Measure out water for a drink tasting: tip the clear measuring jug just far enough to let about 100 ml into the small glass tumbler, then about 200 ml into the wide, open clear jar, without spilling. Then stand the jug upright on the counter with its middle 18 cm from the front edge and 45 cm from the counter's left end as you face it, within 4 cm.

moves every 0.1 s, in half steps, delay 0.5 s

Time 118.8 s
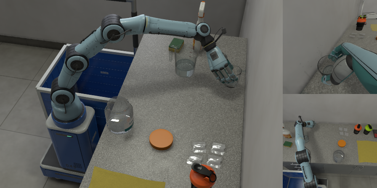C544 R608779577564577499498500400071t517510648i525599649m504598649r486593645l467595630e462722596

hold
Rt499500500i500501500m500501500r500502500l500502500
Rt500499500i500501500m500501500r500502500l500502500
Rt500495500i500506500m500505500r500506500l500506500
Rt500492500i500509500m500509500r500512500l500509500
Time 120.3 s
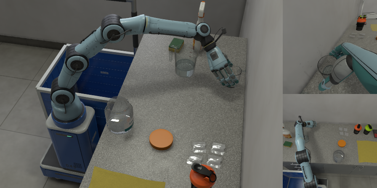C544 R608779577564577499498500400114t518489647i525620649m504622649r485622644l468615626e462722596

Rl499503498
hold
hold
Rl500499500
R496498501
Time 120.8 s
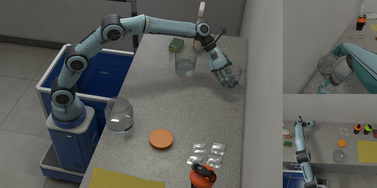C544 R608779577564577499498500400114t518482644i525630645m505630646r485630642l467627620e462722596

R492492500
R484480500
R471464499
R458446496l500500501
R444430484
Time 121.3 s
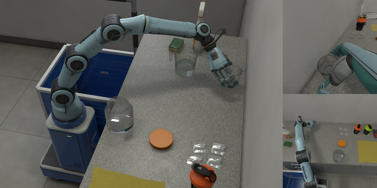C544 R608779577564577499498500400114t518482644i525630645m505630646r485630642l467628619e462722596

R436420466
R435416447
R437418431500500500500
R440420417
R445426413
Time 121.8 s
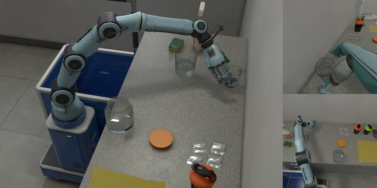C544 R603773577564577499498500400114t518482644i525630645m505630646r485630642l466629619e458719596

R454436419
R463448433
R473464452
R482476471
hold
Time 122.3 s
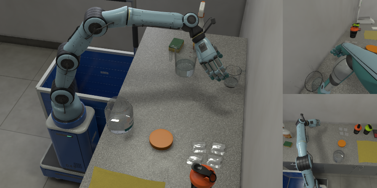C544 R590756564564577499498500400114t518482644i525630645m505630646r485630642l467628619e443709591

hold
hold
hold
hold
R502500499499498498500
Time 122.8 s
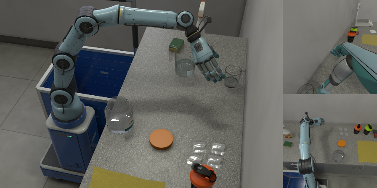C544 R584747553564577499498500400114t518482644i525630645m505630646r485630642l467628619e436705587

R503500495499496496500
R507500489499494494500
R508500485498490491500
R509500482497488487500
R509502482497484485500
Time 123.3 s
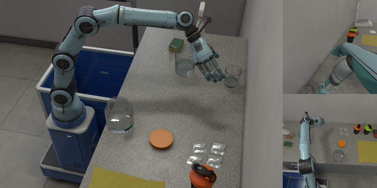C544 R583747552564577499498500400114t518482644i525630645m505630646r485630642l467628619e435705587

R507502481498480483500
R506504483498476481500
R502504484499474479500e465484485
R497506489501472478500e462482487
R489510495501468478500e460480486
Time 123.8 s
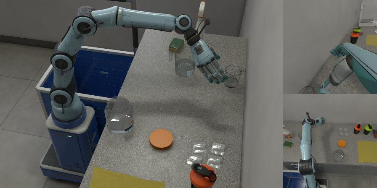C544 R585747550568573502504498400114t518482644i525630645m505630646r485630642l467628619e434704586

R481510502504464476500e456482487
R471512509506462477500e453482489
R462516520507460479500
R450518527509460480500
R440518535511458480500
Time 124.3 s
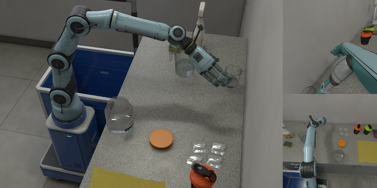C544 R587748547576563514522496402114t518482644i525630645m505630646r485630642l467628619e428702583

R430522541513458482500
R423522547514456483500
R415522551516458485500
R411520554517458488500
R409518554519460490500
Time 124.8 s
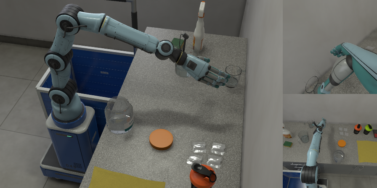C544 R580750552578550538547494412114t518482644i525630645m505630646r485630642l467628619e418699580

R409516552519464490500
R412512549518466492500
R417508544516470494500
R425506539514472495500
R435506531514476495500
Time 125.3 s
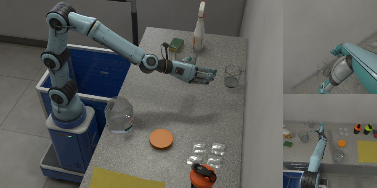C544 R563753563568536564570496428114t518482644i525630645m505630646r485630642l467628619e408696580

R446504526511480497500
R461502517509486498500e494492501
R476500513
R488502507
hold
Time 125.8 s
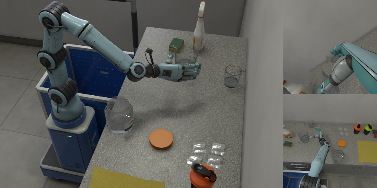C544 R545755573554524581583499445114t518482644i525630645m505630646r485630642l467628619e401695581

hold
hold
R503508503t500502501i500498501m500498501r500500501l500498501
R506518508t500504501m500499500r500498502
R510540517500498498500t500508502i500496501m500498500
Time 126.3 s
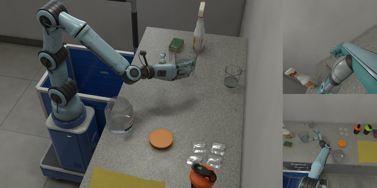C544 R538755577548520586587500451114t518482644i525630645m505630646r485630642l467628619e399694582

R514558528t500501500i500499500m499500500
R520572536t500502501i500498501m500499501
R523576543502500500500t500506502i500497502m500498501
R527572550t500511503i500494502m500496501
R531564559t500496499i500502499m500500501
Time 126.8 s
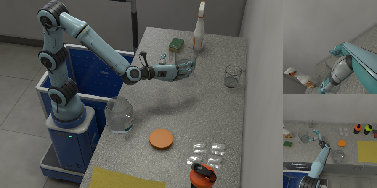C544 R539757577547520586587500452114t518485645i525628646m505629647r485629643l467626620e399694582

R534546564m500501500
R535532566
R534522564i500501500
R531516559
R525512549
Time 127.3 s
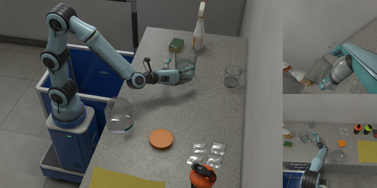C544 R543771585547519586588500452112t518494648i525622648m505626648r485628643l467626620e409696579

R520508538
R512506526
R508502516
R504500509
hold
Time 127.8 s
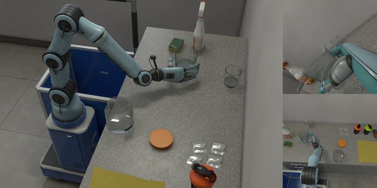C544 R550777599547519586588500452114t518484645i525627647m505627648r485628644l467626620e417699581

hold
hold
Rt500504502m500497502r500495501l500497502
Rt500505502m500495501r500494501l500496503
Rt500501500m500495501
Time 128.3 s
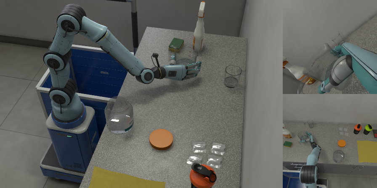C544 R553778603547519586588500452114t518484645i525628647m505627648r485628644l467626620e419699582

Rm500495500r500496500
Rm500494500r500494500l500498501
R500500500m500495500
Rm500495500r500494500
Rt500505502i500496502m500498501r499500500l500498501
